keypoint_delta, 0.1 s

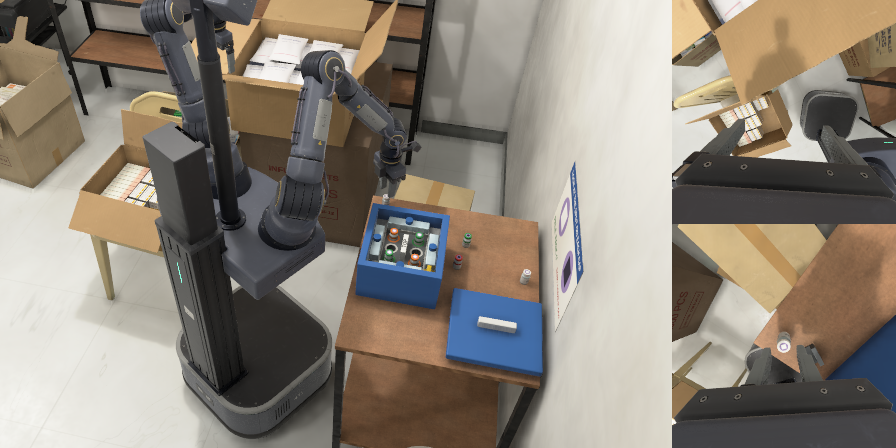R 191 1361 1485, 0 100 1, 50 0 -87, 35. L -359 1144 1860, 0 100 0, 71 0 -71, 110. Base. Camera 1436, 2 72 70, 100 -2 0

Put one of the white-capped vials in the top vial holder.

R501521500499499500499499500 L500500500 B500500500
